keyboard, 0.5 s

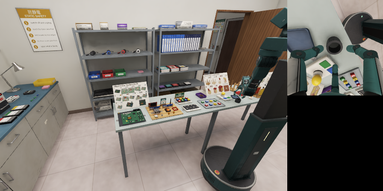R 1193 726 1336, -10 99 -9, -72 -14 -68, 71, tips 0 -44 152, 38 22 152, -38 22 152. Base. Camera 810, -1 46 89, 100 2 0

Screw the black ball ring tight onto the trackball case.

> d3 f11 s3
